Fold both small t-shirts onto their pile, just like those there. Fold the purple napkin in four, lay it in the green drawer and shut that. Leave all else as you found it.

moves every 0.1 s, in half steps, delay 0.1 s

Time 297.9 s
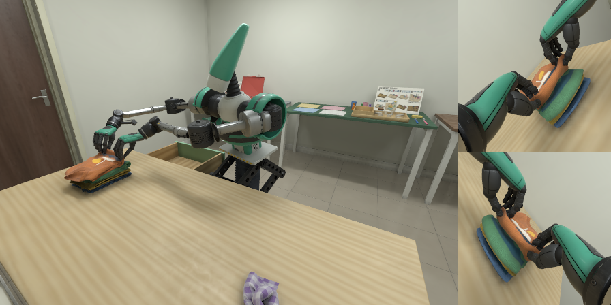C523 R344599496489591460503460409003t519541623i521560626m504556625r487551622l473553610e410559591 L371599481465590474580543542002t515459623i522441626m504442626r487449621l472447610e472561447

R505502509495500503500 L508502507495500503500e501514502
R506504510495500503500 L507504508495500503500e502518503
R506504510495500503500 L507506508495500503500e502518503
R505502509495502503500 L508504507495500503500
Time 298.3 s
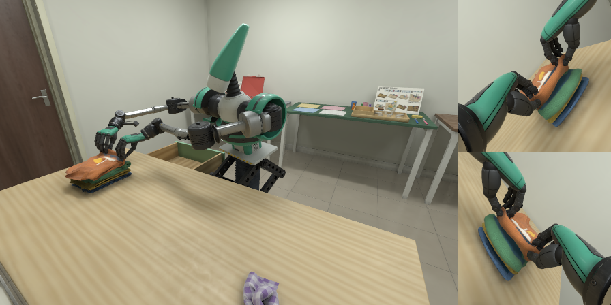C523 R345600498488589456504456410003t519541623i521560626m504556625r487551622l473553610e411559594 L372600483463588471579546541002t515459623i522441626m504442626r487449621l472447610e472563448

R506502506497500502500 L507502505
R503500505498500501500
L503502501500500500500
hold
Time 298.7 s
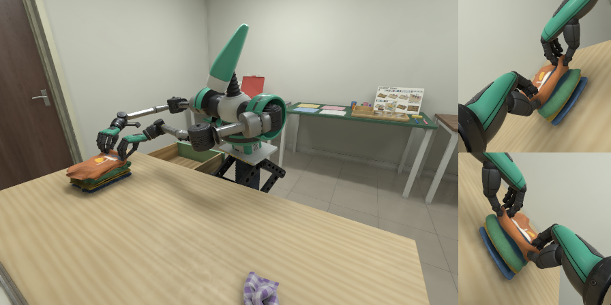C523 R346600499486587454505454411003t519541623i521560626m504556625r487551622l473553610e412558595 L373600484461587469578549539002t515459623i522441626m504442626r487449621l472447610e472565449

hold
R502498503 L504500500
R503498505t498511496i500488496m500497498r500502500l499502500 L506500503t501489496i499510497m500505498r500498500l500498500
R504498507t496500499i500496498m500502499r500507500l500505500 L506500503t500500499i499503499m500500499r500492500l499493500
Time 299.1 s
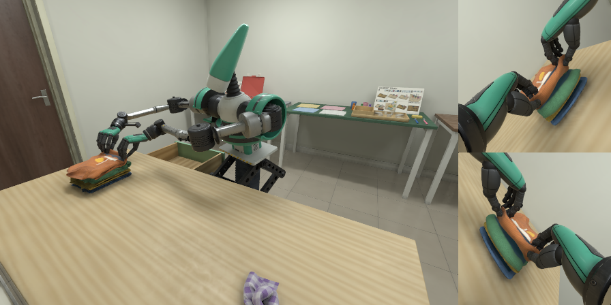C523 R346600499486587454504454411003t519541623i521560626m504556625r487551622l473553610e412558596 L373600484461587469578549539003t515459623i522441626m504442626r487449621l472447610e472565449

R504498507t496495501i500499499m500502500r500508500l500506500 L506500503t500506501i499501499m500499499r500492500l500493500
R504498507t496488501i499505499m500508500r501511500l500512500 L508500502t499512501i499495499m500493499r500492500l500490500
R504498507t497493501i500501499m500504501r500505500l500506500 L508498502t499507501i499499499m500497500r500496500l501495500
R505498504t498491500i500506499m500507500r500507500l501507500 L505498504t499509500i500494499m500494500r500493500l500493500
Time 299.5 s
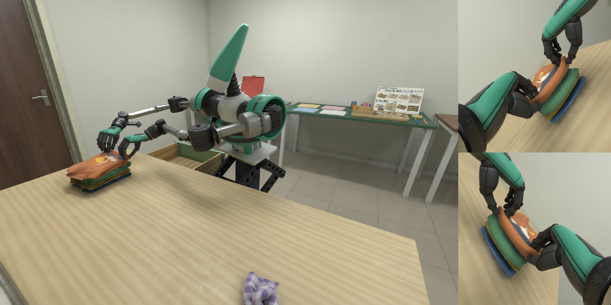C523 R346600501486588454504454411016t516532624i521562625m504562625r488562622l472563610e413558597 L374600485461587469578549540015t515468624i521438625m504438625r487440621l472437610e472565448

R505498504t500498500i500502500m500501500r500503500l500503500 L505498504t500503500i500498500m500498500r500496500l500496500
R503498505t500494500i500507501m500506500r500507500l500508500 L505498504t500507500i500493500m500493500r500491500l500492500
R504496507t500494500i500507501m500507500r500507500l499509500 L505498504t500506500i500493500m500493500r500492500l500492500
R505492509t500494500i500506500 L507494508i500494500
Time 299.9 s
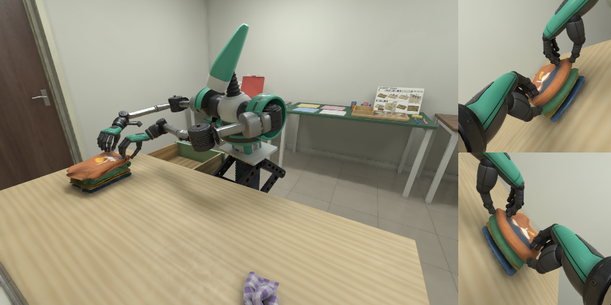C523 R347599502486588454504454411027t515526625i521568626m504568625r487568622l473570610e414557598 L375599486461587469578549539028t515475624i521432625m504432625r487432621l472430610e472565448

R506488510 L509488509
R505482513 L510480510
R505478513 L510478510
R507474512 L510474510
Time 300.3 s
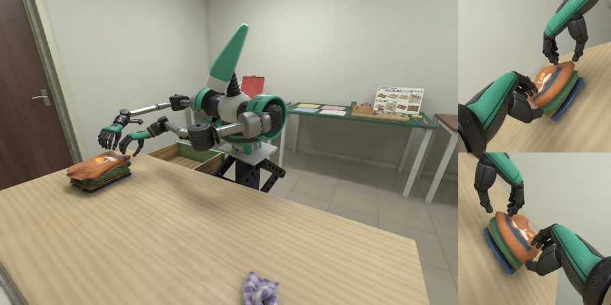C523 R348596504486588454504454411036t515521624i521572625m504572625r487572622l472575610e415555599 L377596488461587469578549540035t515478624i521428625m504428625r487427621l472425610e472564448

R507472512 L511472508
R508468509 L511468508
R507466508 L509468504
R504468507 L509468504
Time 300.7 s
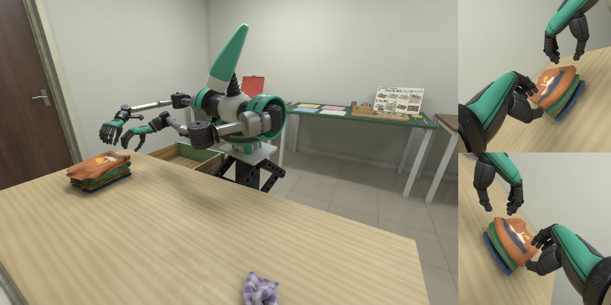C523 R349590507486588454504454411036t515521624i521572625m504572625r487572622l472575610e417552602 L379590490461587469578549540035t515478624i521428625m504428625r487427621l472425610e472562448

R503470505 L508470502e499480498
R504472503 L505474502
R504476503 L505478502
R501488502 L503488501
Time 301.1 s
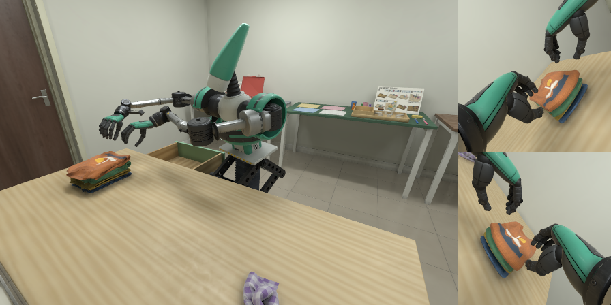C523 R350584508486588454504454411036t515521624i521572625m504572625r487572622l472575610e418550603 L381584490461587469578549539035t515478624i521428625m504428625r487427621l472425610e472559447

hold
L500498500
hold
hold
hold
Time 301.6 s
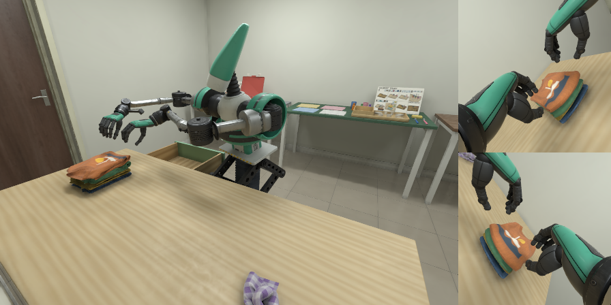C523 R350583508486588454504454411036t515521624i521572625m504572625r487572622l472575610e418550603 L381583490461587469578548540035t515478624i521428625m504428625r487427621l472425610e472558447

B500502501
B499510504
B497520510
L506496494500500500500 B496530515
B495539520
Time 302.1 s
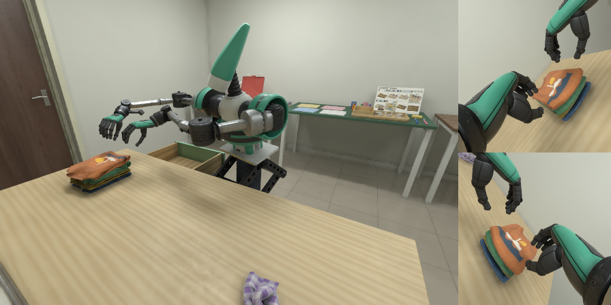C523 R352584503487587453505454412036t515521624i521572625m504572625r487572622l472575610e420550599 L384584486462587468578548540035t515478624i521428625m504428625r487427621l472425610e476558444

L504498495 B494548524
B492555528
L503498498 B491560530
B491563532
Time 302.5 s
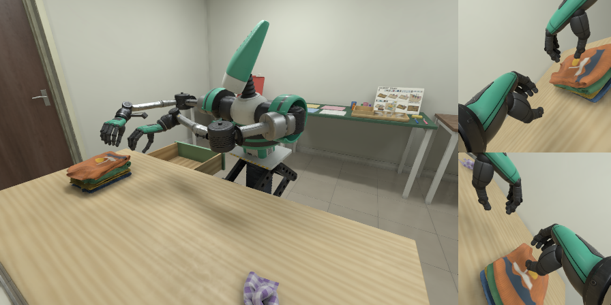C523 R369584477490588453512454412036t515521624i521572625m504572625r487572622l472575610e430550578 L402584462465587466575548546035t515478624i521428625m504428625r487427621l472425610e497558427

B491565534
B491566534
B491564532
B491560530
